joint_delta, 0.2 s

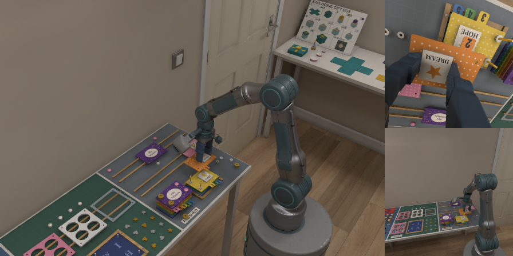R joints 21 13 120 7 46 -6, 444 -136 896, 5 8 -100, 34 94 9, 49. Torso joints 58. Base. Camera 90 1227 2148, 22 -76 -61, -95 -31 4

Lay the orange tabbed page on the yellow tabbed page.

R479457559507489520498 B500500500
